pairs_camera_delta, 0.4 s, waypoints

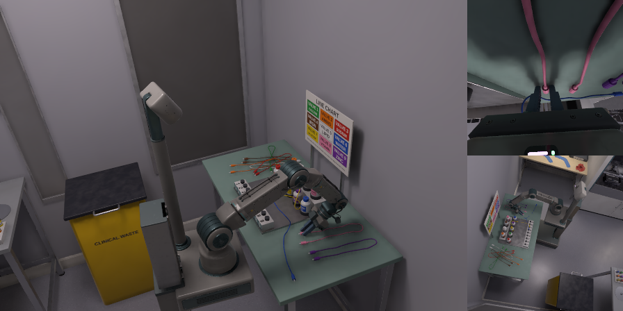R 335 362 1794, -64 71 30, 17 51 -84, 17. Base. Camera 1295, -9 -85 -53

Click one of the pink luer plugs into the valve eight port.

position x=+0 y=+2 z=+0 grip=-17 | base forward=+0 left=+0 turn_left=+0.0
